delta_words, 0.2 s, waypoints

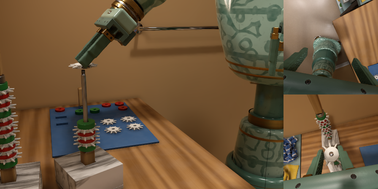R -120 94 587, -66 71 -25, -35 0 94, 35. L 326 112 557, 0 100 0, -95 0 30, 110. Base. Camera 393, 0 28 96, 100 -1 0

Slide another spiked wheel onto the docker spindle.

R left 1 down 10 near 2 close 35 L right 0 ccw 1 B500500500
